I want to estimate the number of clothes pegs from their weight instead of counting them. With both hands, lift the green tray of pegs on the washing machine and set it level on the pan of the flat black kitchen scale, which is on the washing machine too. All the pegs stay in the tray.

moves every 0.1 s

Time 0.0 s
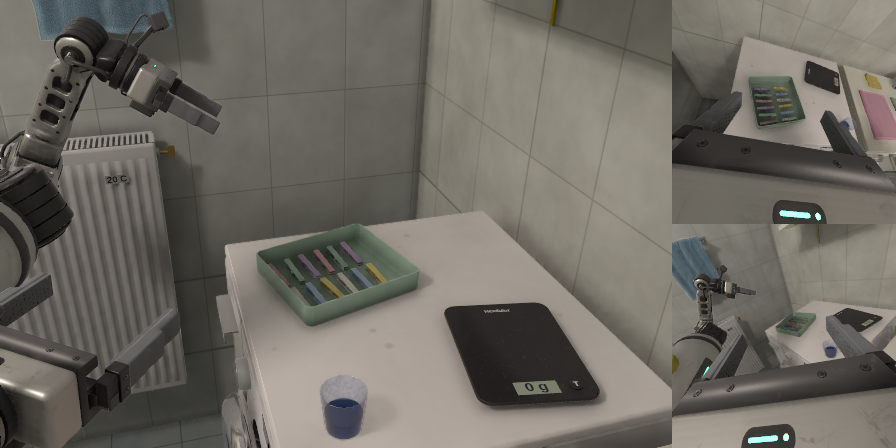C528 R454573355532507594594506467110e427639291 L454580487584553505514488402110e369608503

hold
R500503500 L500503500
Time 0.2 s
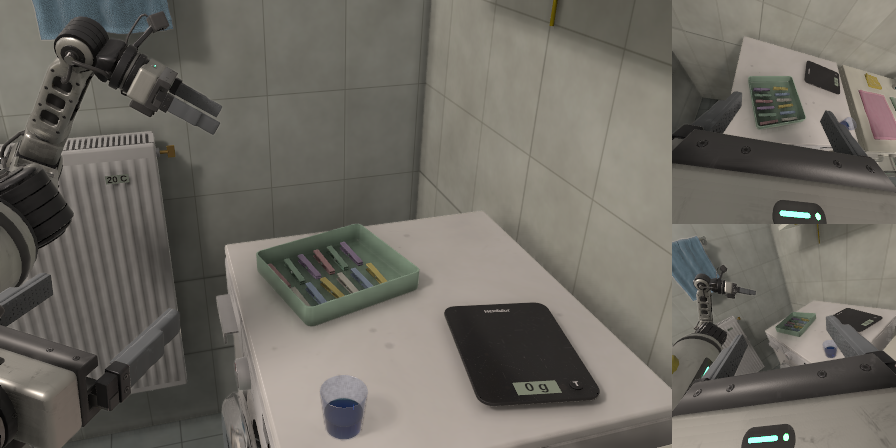C528 R454573355532507594594506467110e427639291 L454580487584553505514488402110e369608503

R500510500e499510500 L500510500e499510500
R500518500e500518500 L500518500e500518500
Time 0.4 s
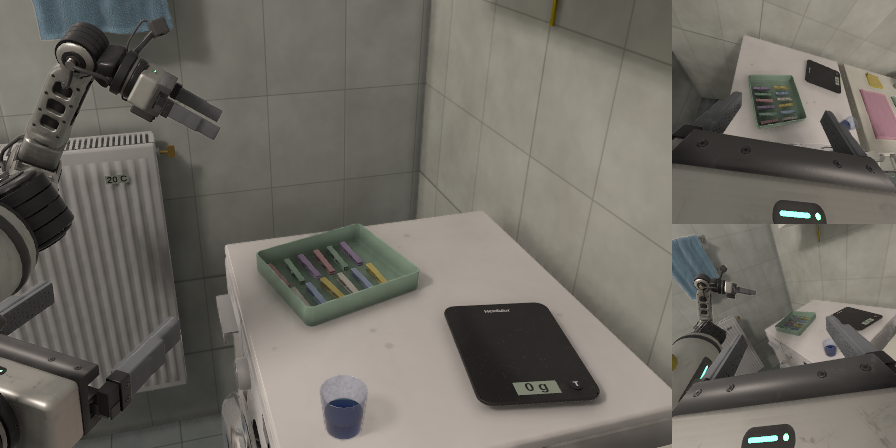C528 R453576355532507594594506467110e426641291 L454583487584553505514488402110e369610503

R500523500e500523500 L500523500e500523500
R500523500e499523500 L500523500e499523499
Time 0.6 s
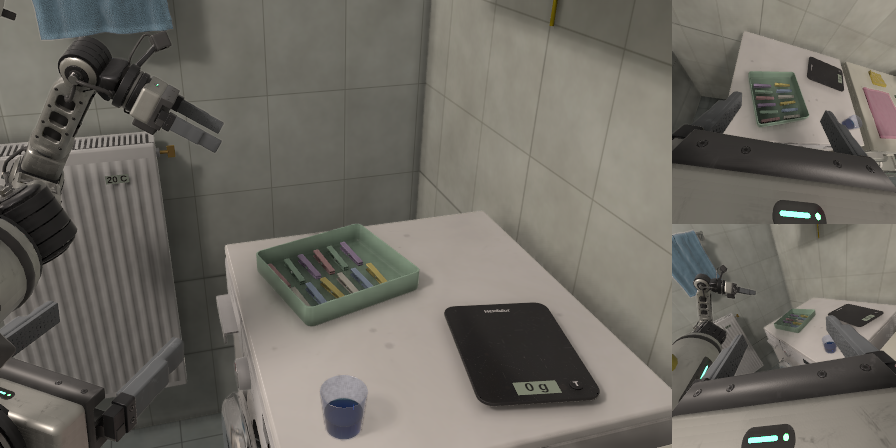C528 R454581355532507594594506467110e426646291 L454588487584553505514488402110e369615503

R500520500e501520500 L500520500e500521500
R500513500e504513499 L500513500e503515502
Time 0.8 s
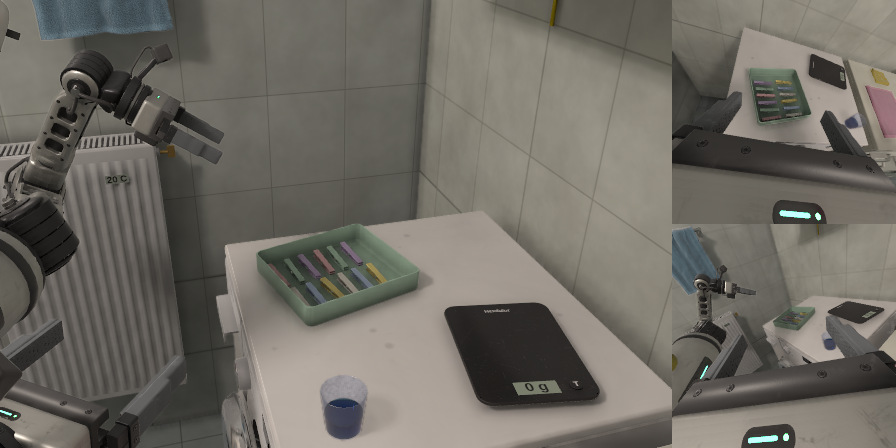C528 R454585355532507594594506467110e426651291 L454592487584553505514488402110e369620503

L500505500
hold
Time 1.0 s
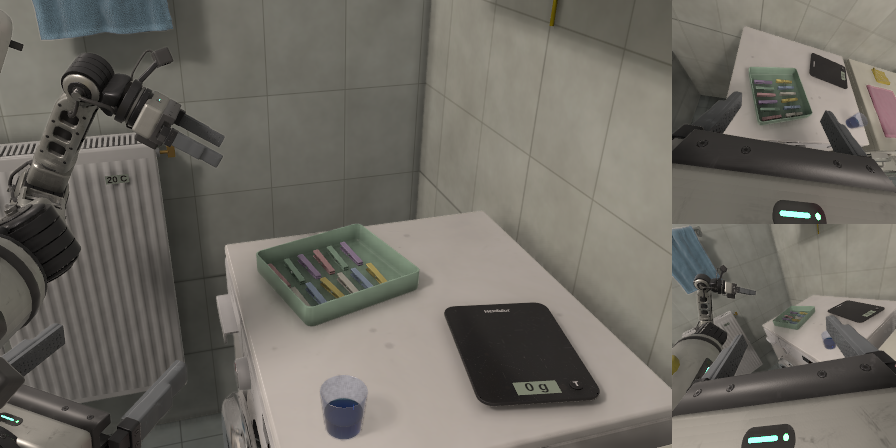C528 R454585355532507594594506467110e427652291 L454593487584553505514488402110e370621504

R500500500 L500500500
hold
hold
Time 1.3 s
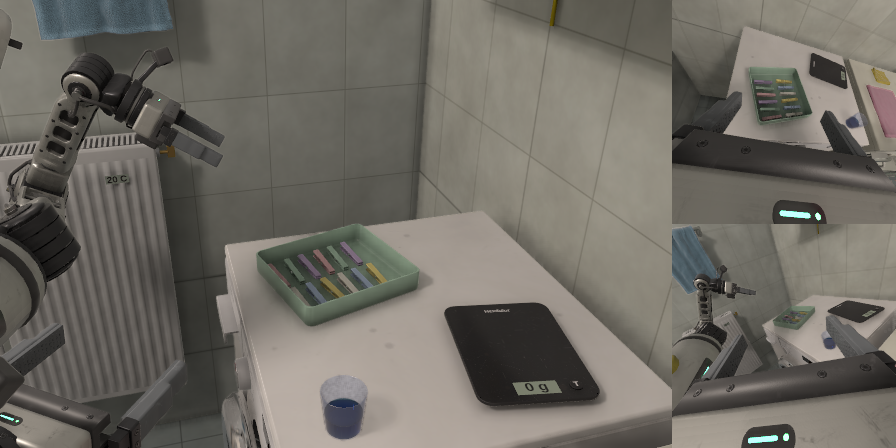C528 R454586355532507594594506467110e427652291 L454593487584553505514488402110e369621503

R506506511499502501500 L503505502500499501500
R512513523497504502500 L508510505500498502500
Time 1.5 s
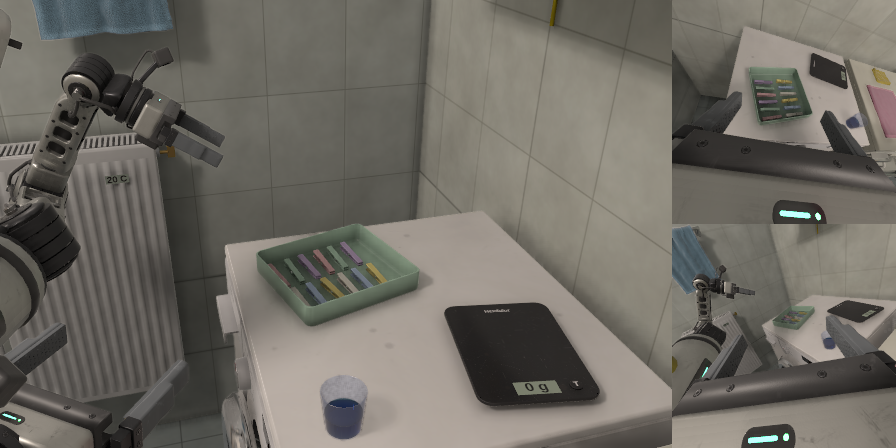C528 R455586357533508594594506466110e427652291 L455593487584554505514488402110e369621503

R518518533496506502500 L512514507500496503500
R521519538495508502500 L513516508500495504500
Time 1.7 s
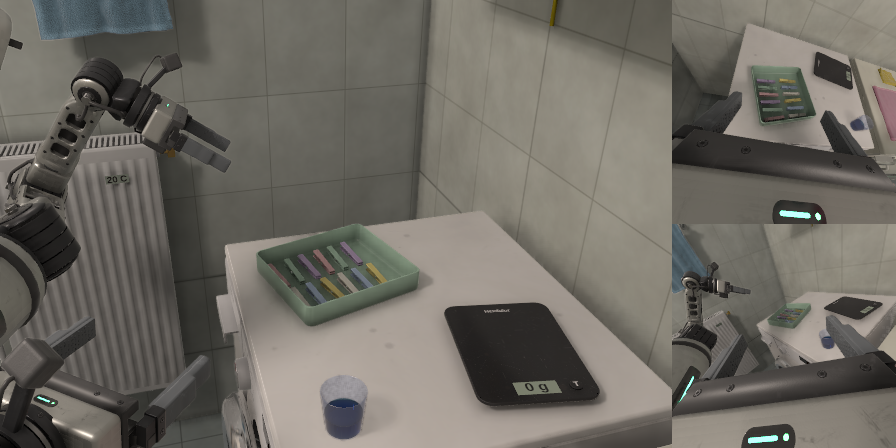C528 R458590364537511592592507462110e428653293 L457596488583556508517488402110e369620503

R521521542495508503500e513500521 L516518510500495504500
R520521544495508503500e513501526 L518520511500495504500
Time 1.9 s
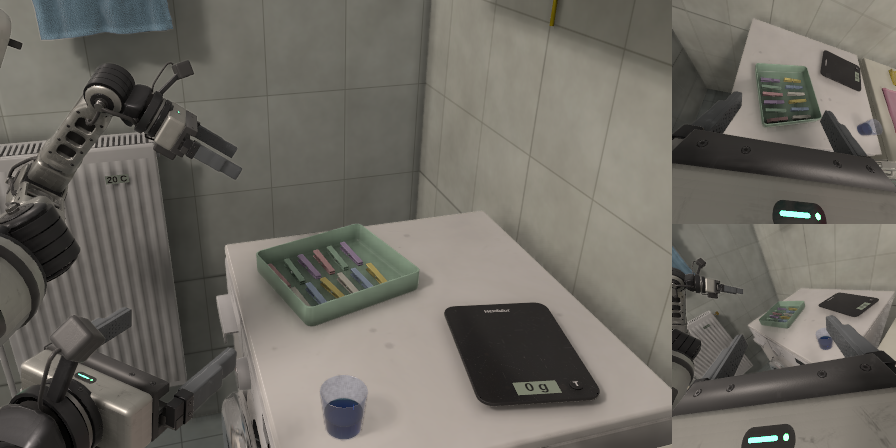C528 R463595373542515589590507456110e431653297 L461600490580558511521489403110e369619504

R521521544495508502500e513500528 L519520511500495505500
R521520543495508502500e513499529 L519519511501494505500
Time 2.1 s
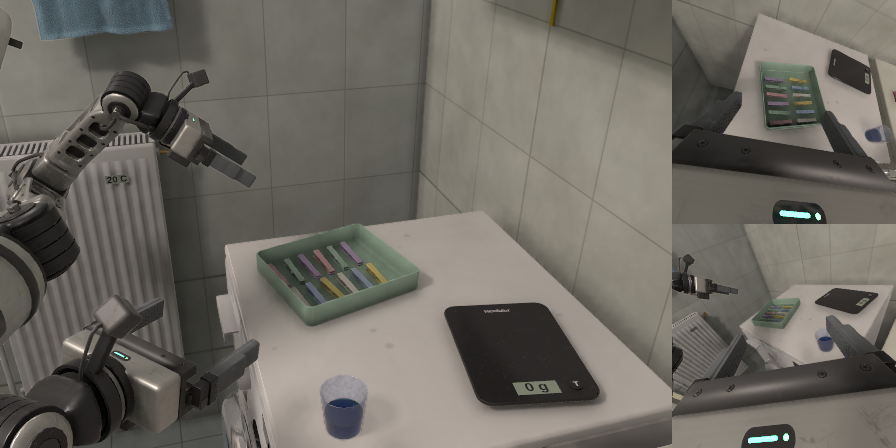C528 R468599382547519586587507451110e434653303 L465604493578561514525490404110e370617504

R522521543495507503500e512499531 L519520512500494505500
R522521544495507503460 L519520511500494505460
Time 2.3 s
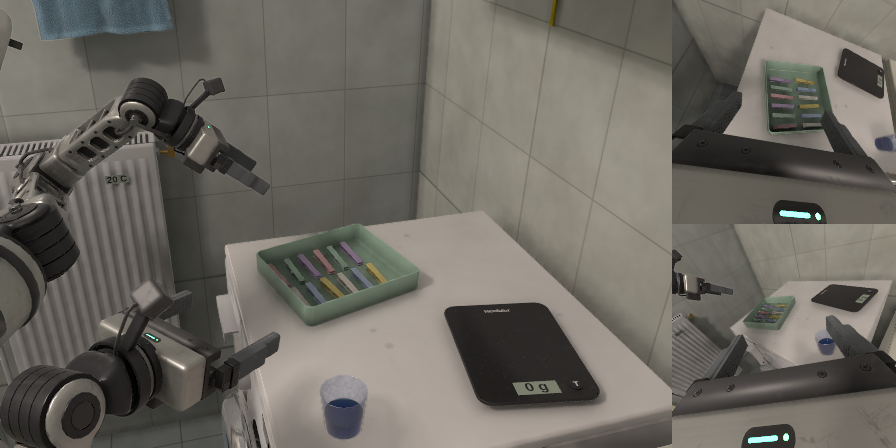C528 R472604392551523583584507446110e437653310 L469609495575564518530491405110e372615506

R521521544495508503460 L518520511500494505460
R521521543495508503460 L518521511500495504460
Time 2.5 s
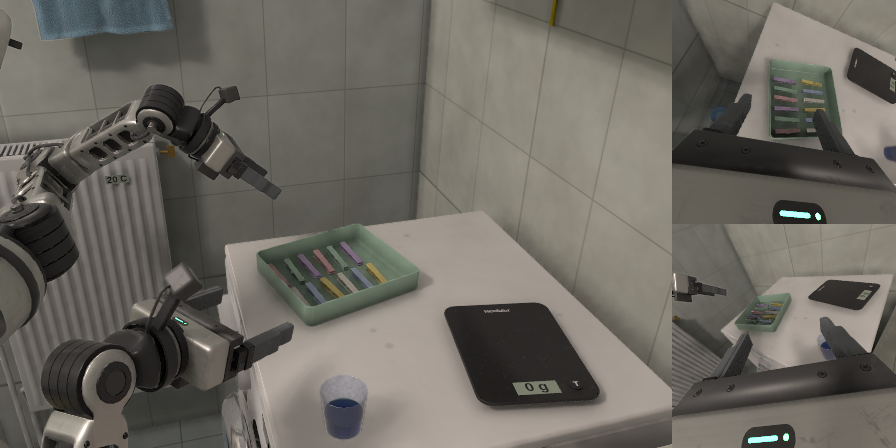C528 R477608401555528579581507441080e439652317 L473613498571567521534493406071e375612507

R522521542495508503465 L517521511500495504474
R522522542495508502500 L517521510501494505500
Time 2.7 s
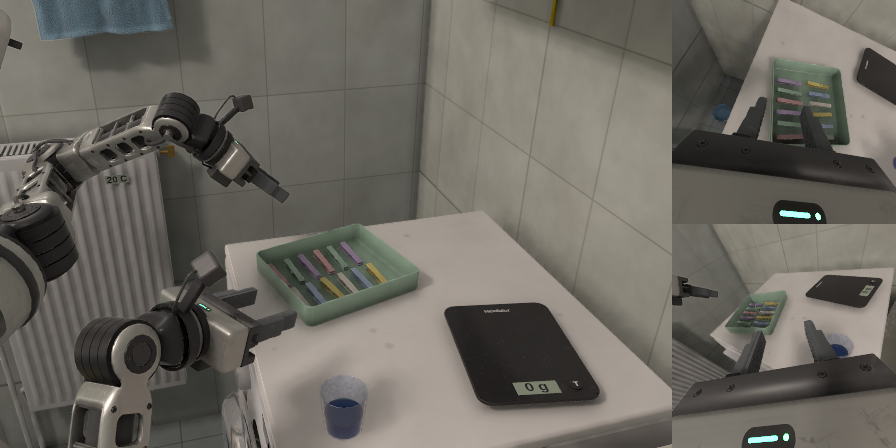C528 R482613410559532575577506437045e440651324 L477618500568569523538494408045e378611508

R522524542495509503500e510485526 L516522510501494505500
R522525541494510503500e516473518 L514524509500494505500
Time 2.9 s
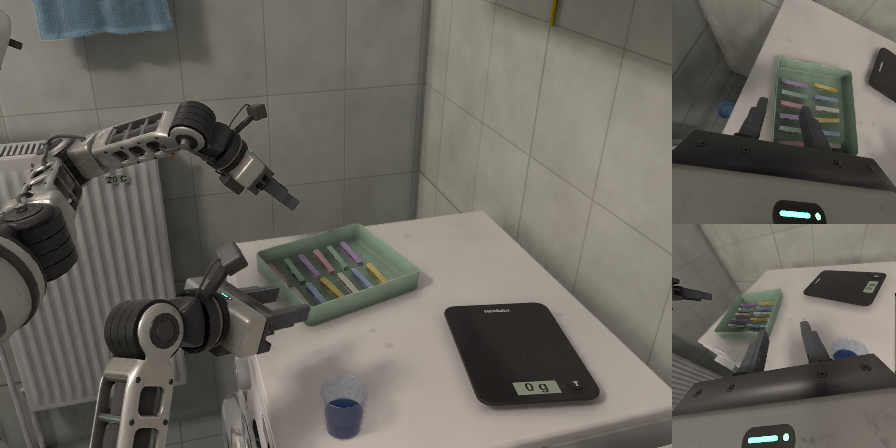C528 R487618419562536569573505432045e442648330 L481623502564572527542496410045e381609509

R523527538493510503500e518466517 L512523508500494505500e515498503
R523530534493511504500e516465519 L510522507500495504500
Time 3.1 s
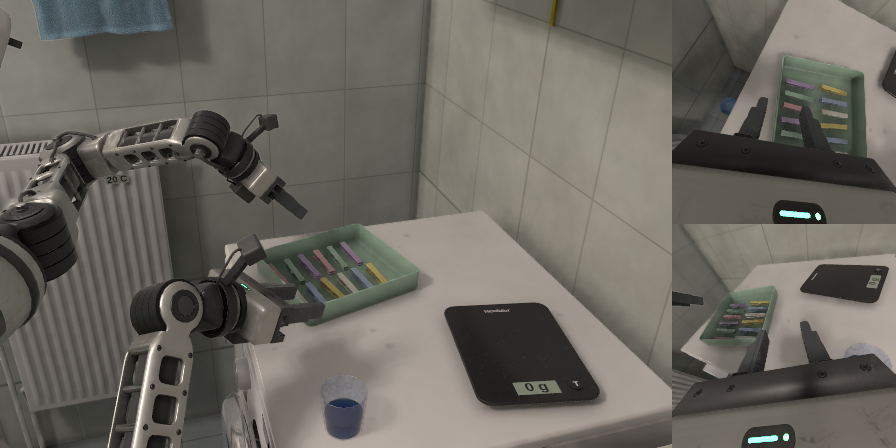C528 R491623428567540563568503426045e446641333 L483628504560574530547498412045e385608510

R520529525494511504500e512469519 L508519506500496503500
R516524516494509504500e508474516 L505515504500497503500
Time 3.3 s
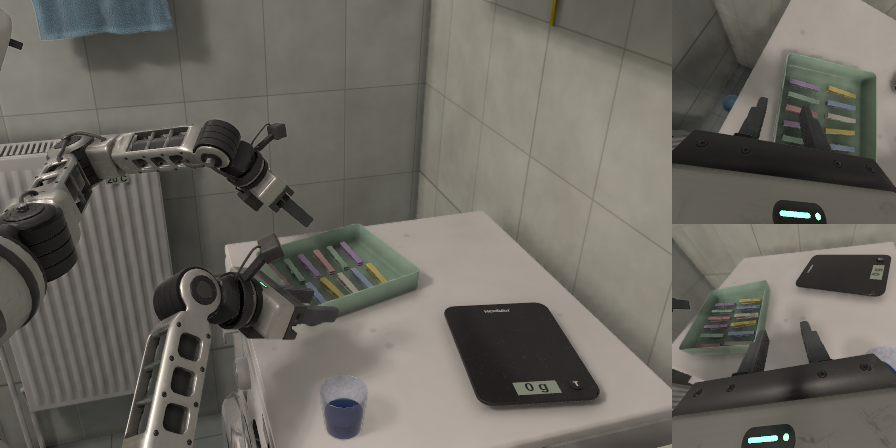C528 R496630433570545555561501421045e449634338 L485632505557576532549499413045e387608510

R510515507496506502500e504484509 L502508501500498502500
R503506502499502501500
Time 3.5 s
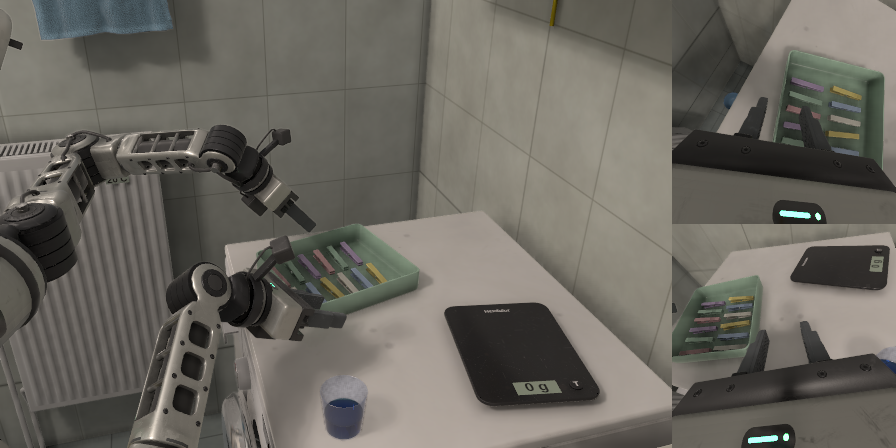C528 R498633435572548550557500418045e450630340 L486634506555577533551500414045e389607510

hold
hold
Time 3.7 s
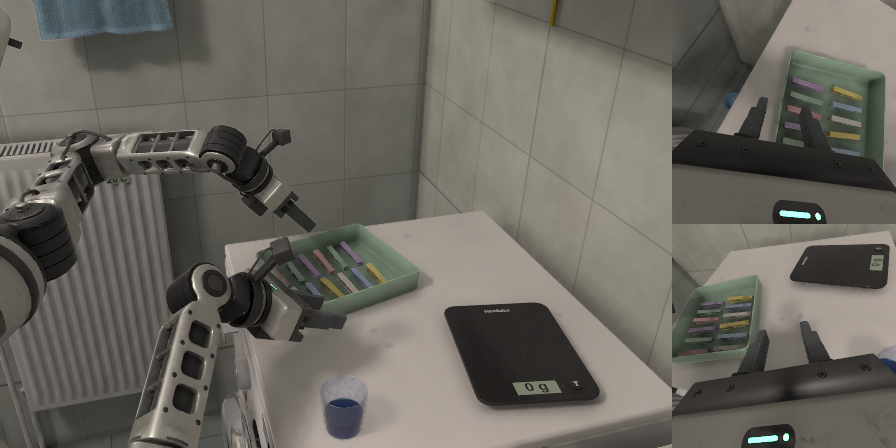C528 R498633435572548550557500418045e450630340 L486634506555577533551500414045e389607510

L504514503
L508527506500500500480
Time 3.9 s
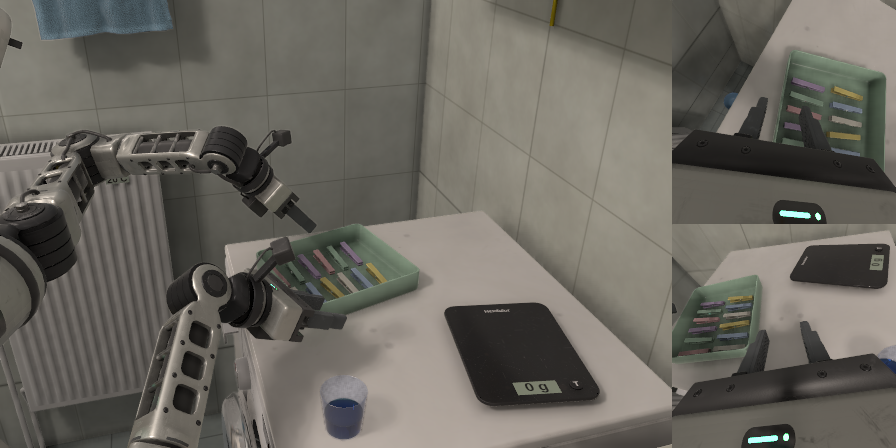C528 R498633435572548550557500418045e450630340 L486636506555577533551500414045e389607510

R501500500 L509530507
L507524504
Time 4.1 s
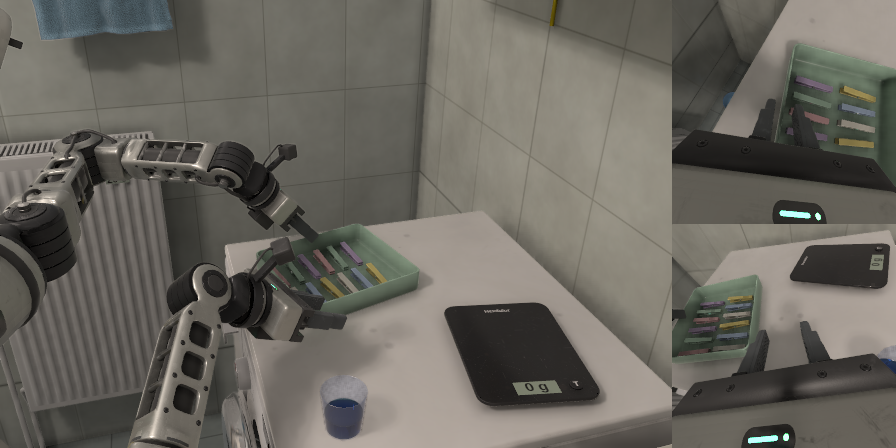C528 R498634435572549550557500418045e450630340 L488643508555577533551500414025e389607510

L503513502
L501504500
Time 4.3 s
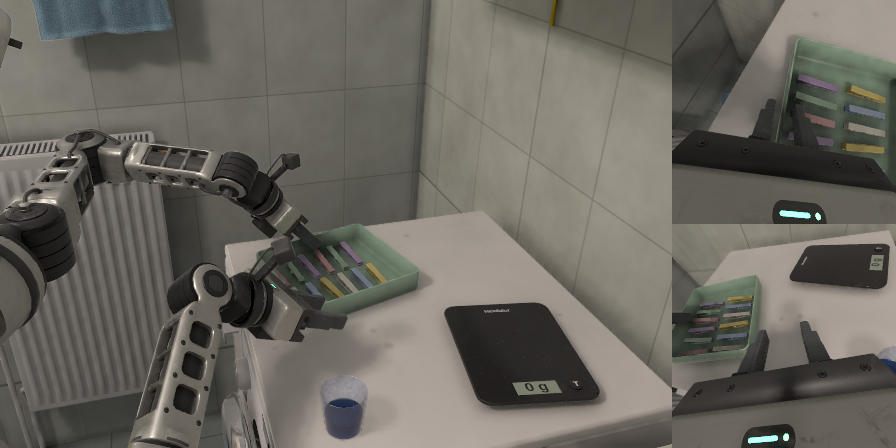C528 R499633435572549550557500418045e450630340 L489647508555577533551500414025e390606510

L500500500
L500500500500500500475
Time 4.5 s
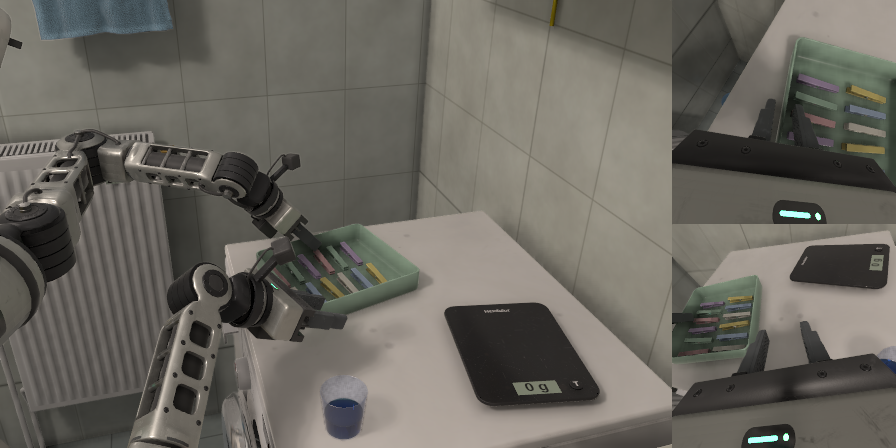C528 R498633435572548550557500418045e450630340 L489647508555577533551500414025e390606510

hold
hold
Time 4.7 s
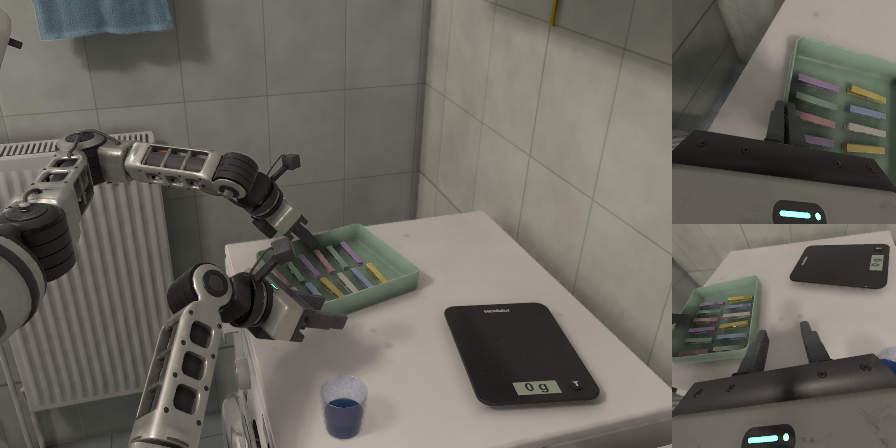C528 R499633435572548550557500418045e450630340 L489647508555577533551500414002e390606510

hold
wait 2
L501501494
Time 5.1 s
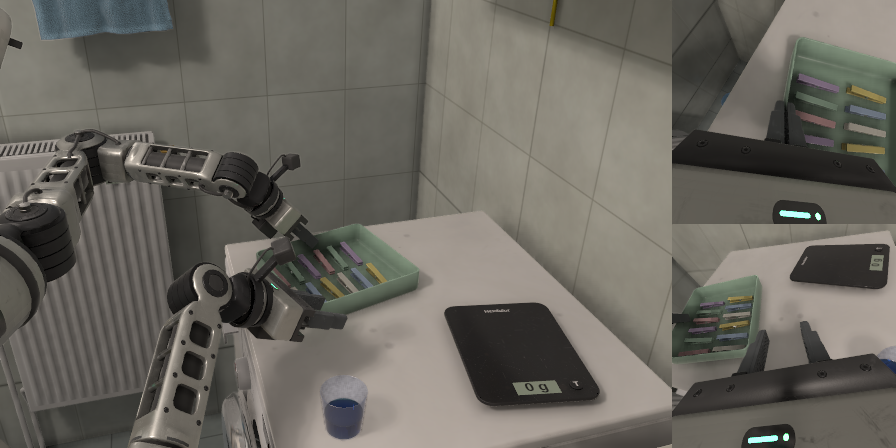C528 R498633435572548550557500418045e450630340 L489647508555577533551500414002e390606510

L502501486500499500500
L502502478500498500500
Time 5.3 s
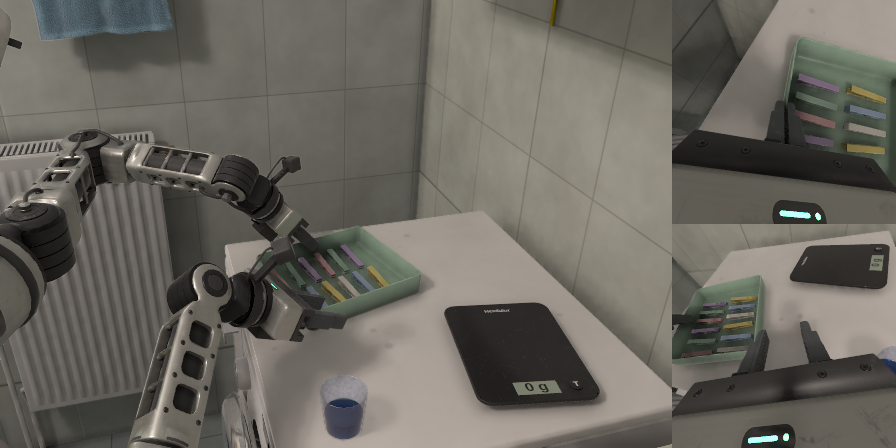C528 R498633435572548550557500418045e450630340 L490647504555577533552500415002e391606510

L501502474500497500500
L501502471500496500500
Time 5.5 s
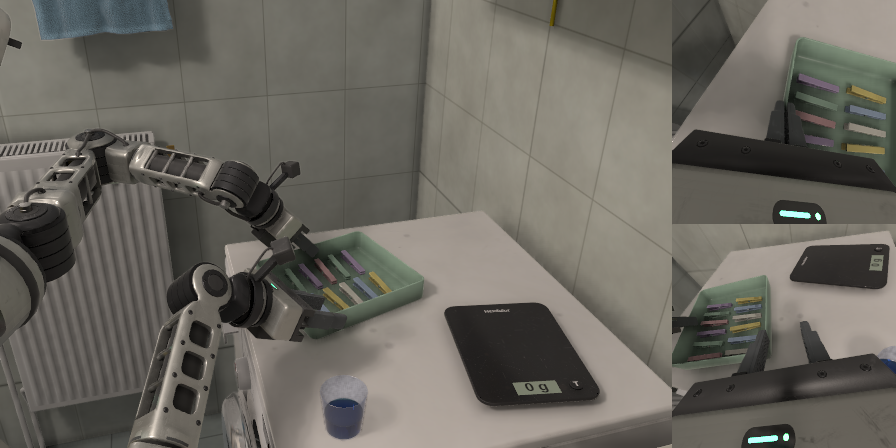C528 R498633435572548550557500418045e450630340 L490647499554577535554500416002e394606511

L501502471500496500500
L502502476
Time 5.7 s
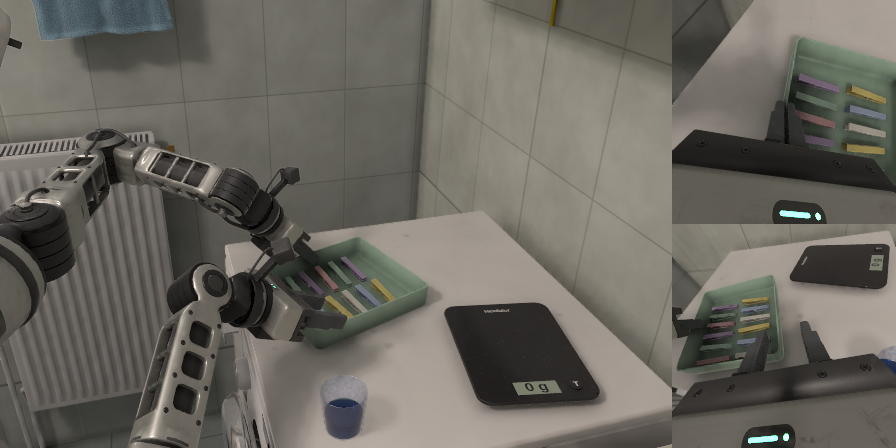C528 R498633435572548550557500418045e450630340 L490647493553577536557500418002e399606511

L502502482500499500500
L501502490
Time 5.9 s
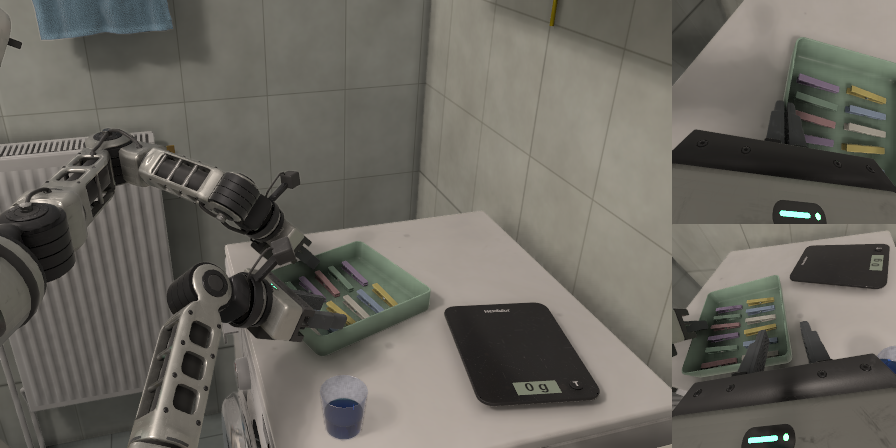C528 R498633435572548550557500418045e450630340 L490647489553577537557500418002e402606511

hold
hold
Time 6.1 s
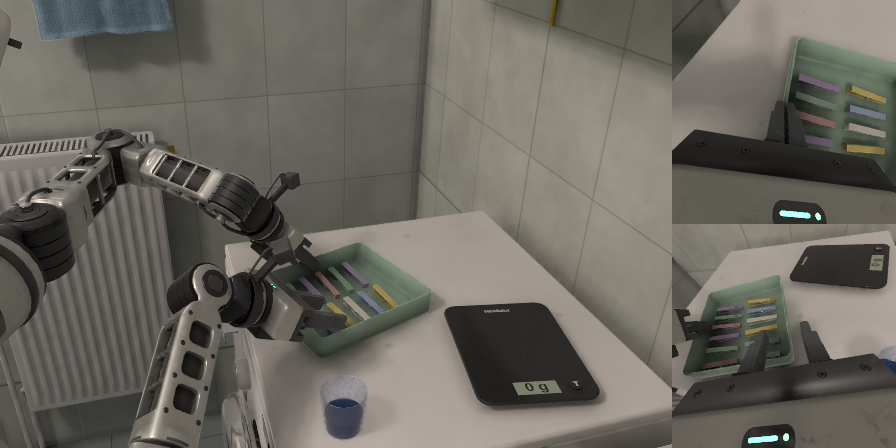C528 R498633435572548550557500418045e450630340 L490647489553577537557500418002e403606511

R505514504e502496499
R509527508500500500480e503492499
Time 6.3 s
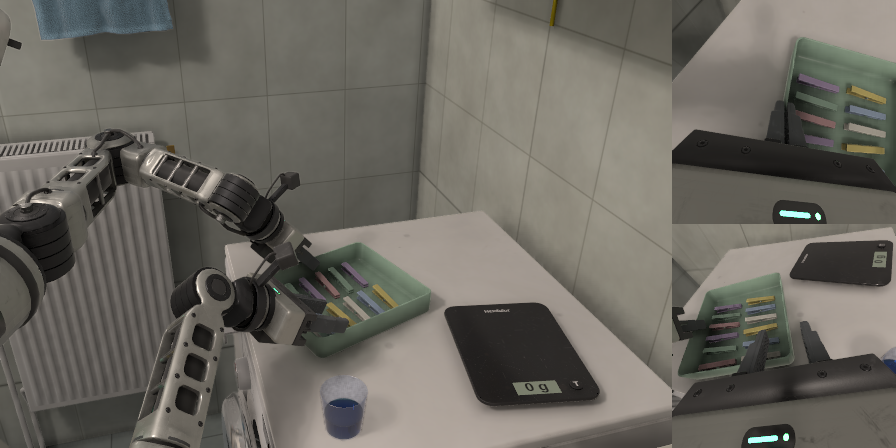C528 R500638436572549550557500418045e450630340 L490647489553577537557500418002e403606511

R510529507e503492500
R506524505500500500500e502494501
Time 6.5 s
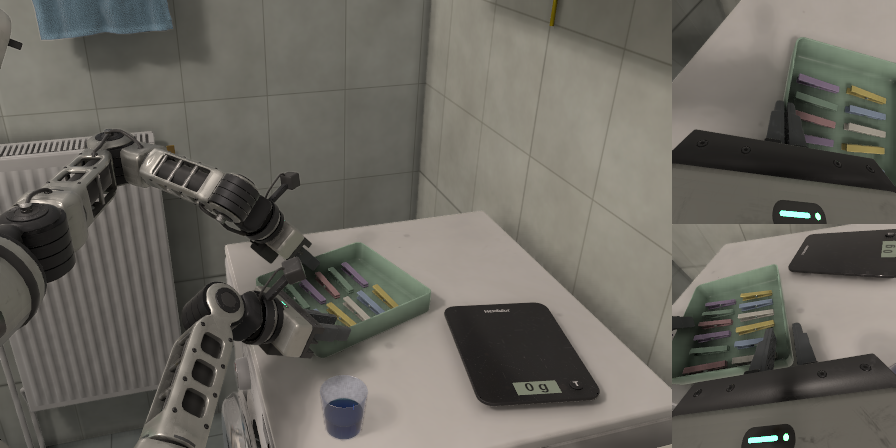C528 R502643438572548550557500418025e451628340 L490647489553577537557500418002e403606511

R503515503e501497501
hold
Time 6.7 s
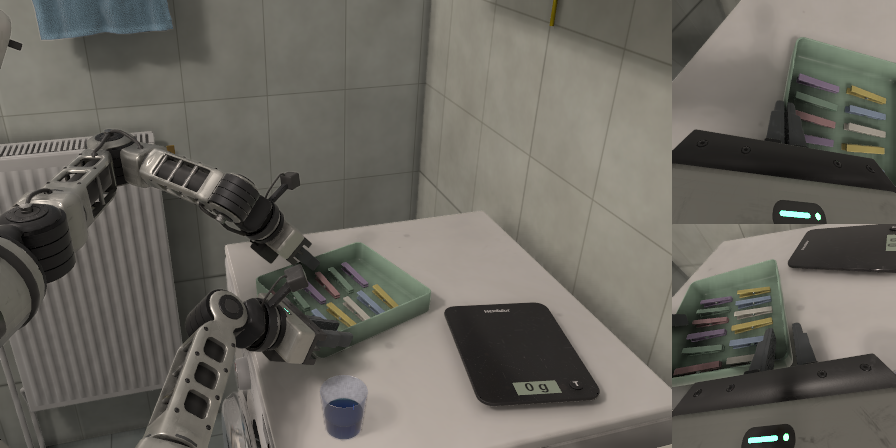C528 R502645438572548550557500418024e451627340 L490647489553577537557500418002e403606511

R500502500
R500501500500500500476
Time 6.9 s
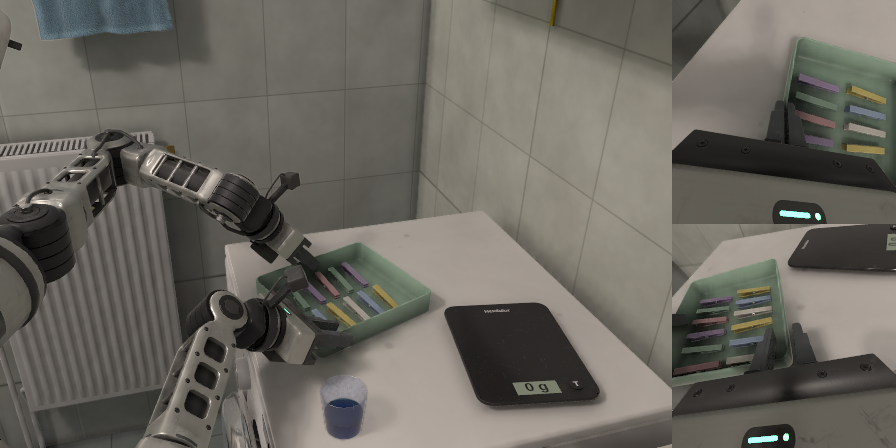C528 R502645438572548550557500418025e451627340 L490647489553577537557500418002e403606511

hold
hold
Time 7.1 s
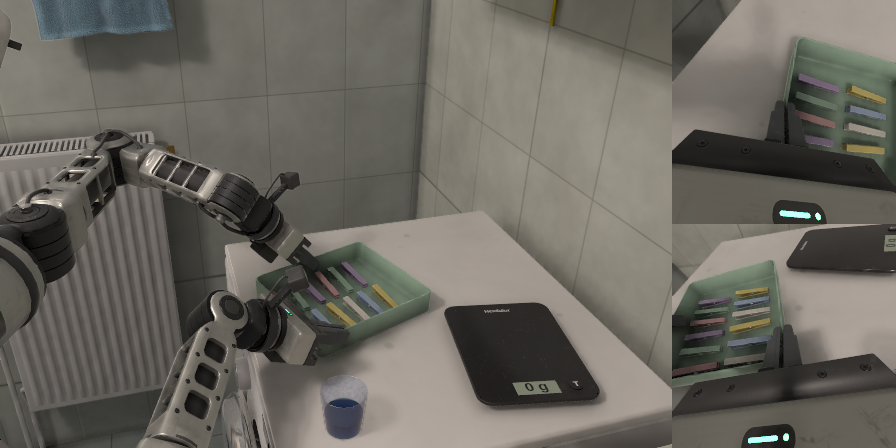C528 R503645438572548550557500418002e451627340 L490647489553577537557500418002e402606511

hold
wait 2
R499493502e503488500 L501492499
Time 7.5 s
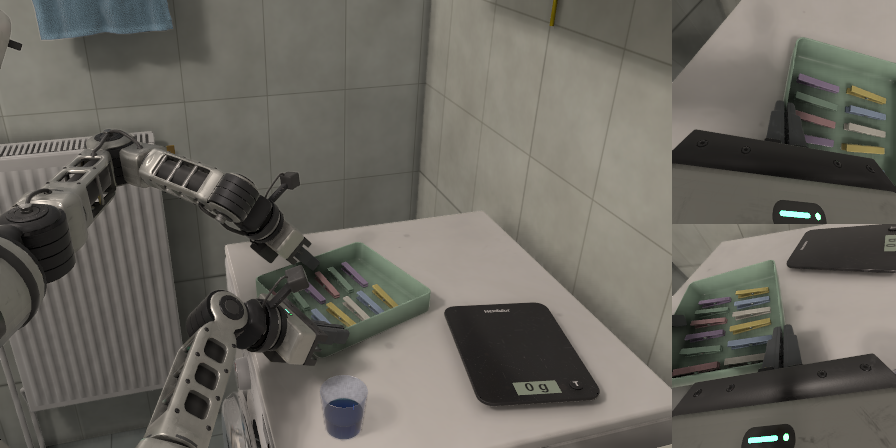C528 R503645438572548550557500418002e451627340 L490647489553577537557500418002e402606511

R500482501e506477499 L502481499
R505471497500501500500e507467497 L510470496500502500500
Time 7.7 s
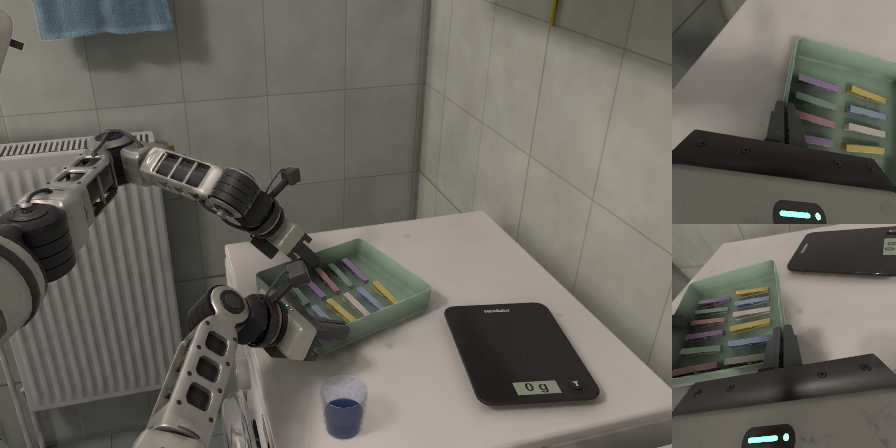C528 R503642438572548550557500418002e452622339 L490643489552577537557500418002e403606511

R512468493500502500500e506468498 L519467492500503499500
R522473488500504500500e504476498 L532472488500504499500
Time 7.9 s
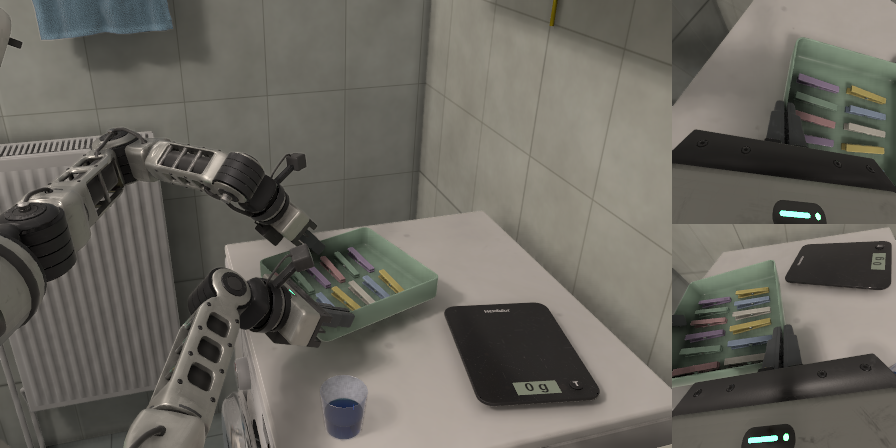C528 R505635436573549548555500417002e454615339 L494637488553577535556500417002e407605510

R529481484500506500500 L542480484500506499500
R533488481500507500500 L548487481500507499500
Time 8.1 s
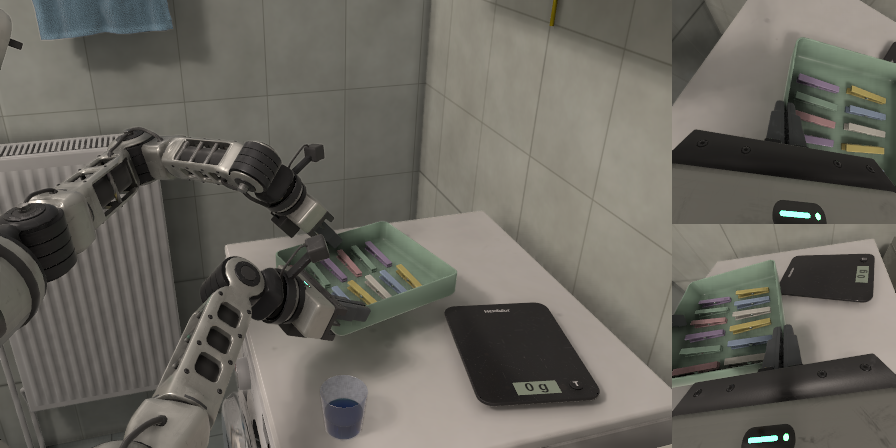C528 R512631433575549545551500414002e454612338 L502632485554577533552500414002e416605509

R534493481500507500500 L549492480500508499500
R535496481500507499500 L550495480500508499500
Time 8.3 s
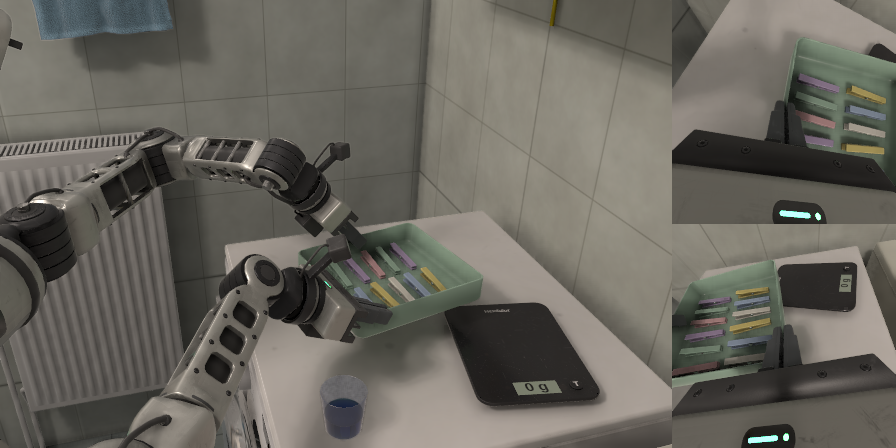C528 R519630428577549541547501412002e454611337 L513631481556577530547500412002e425604506

R535497481500507499500 L550496480500508499500e538494482
R535498482500507499500 L550497480500508499500e537493480
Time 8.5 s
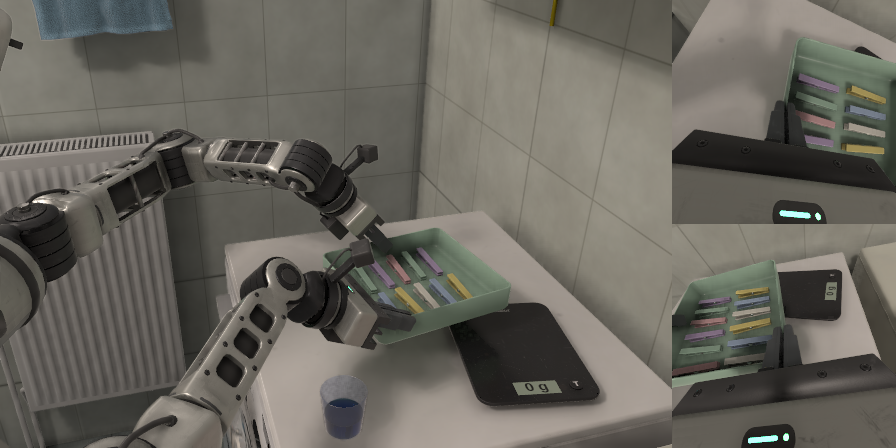C528 R527629424579549537542500409002e454610338 L523631476558577527542500409002e434603502

R534499482500507499500 L549498480500508499500
R534501482499507499500 L549501479500507499500
